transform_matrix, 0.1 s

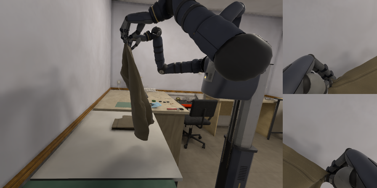R 615 -104 644, 40 18 -90, 89 19 43, 0, tips 13 44 124, 21 53 126, 3 50 125, -12 47 122, -27 49 110. L 560 208 646, 42 -39 -82, -90 -7 -43, 0, tips 12 -51 120, 21 -55 126, 4 -57 127, -13 -47 122, -28 -49 109. Base. Camera 430 800 532, 10 -98 -20, -99 -11 6
right matrix: -0.245 0.885 0.395 0.615 0.966 0.189 0.176 -0.104 0.081 0.425 -0.901 0.644; gripper: 0.000; thumb: 0.013 0.044 0.124; index: 0.021 0.053 0.126; middle: 0.003 0.050 0.125; ring: -0.012 0.047 0.122; little: -0.027 0.049 0.110
left matrix: -0.104 -0.902 0.420 0.560 -0.919 -0.074 -0.387 0.208 0.380 -0.426 -0.821 0.646; gripper: 0.000; thumb: 0.012 -0.051 0.120; index: 0.021 -0.055 0.126; middle: 0.004 -0.057 0.127; ring: -0.013 -0.047 0.122; little: -0.028 -0.049 0.109
base: 0.000 0.000 0.000

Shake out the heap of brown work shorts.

right matrix: -0.245 0.885 0.396 0.608 0.966 0.189 0.174 -0.106 0.079 0.426 -0.901 0.637; thumb: 0.020 0.080 0.104; index: 0.019 0.028 0.115; middle: 0.005 0.040 0.119; little: -0.027 0.050 0.110
left matrix: -0.103 -0.901 0.421 0.552 -0.921 -0.074 -0.382 0.207 0.376 -0.427 -0.823 0.638; thumb: 0.020 -0.073 0.107; index: 0.020 -0.033 0.116; middle: 0.005 -0.043 0.120
